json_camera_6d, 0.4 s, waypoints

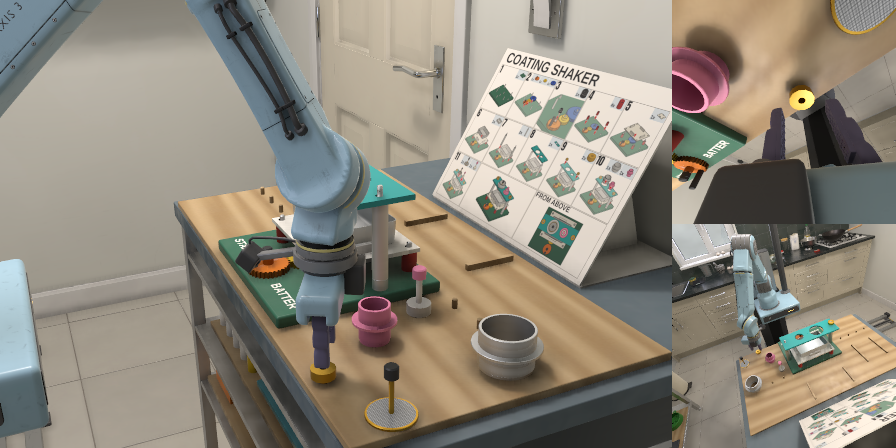R -10 125 877, 2 92 38, -12 38 -92, 42. Camera 1367, -2 -93 -38
{"arm": {"position": [-0.010, 0.125, 0.877], "rotation": [0.993, 0.028, -0.113, -0.115, 0.382, -0.917], "gripper": 0.042}}

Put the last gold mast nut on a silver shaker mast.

{"arm": {"position": [-0.010, 0.130, 0.875], "rotation": [0.995, 0.018, -0.097, -0.097, 0.380, -0.920], "gripper": 0.042}}
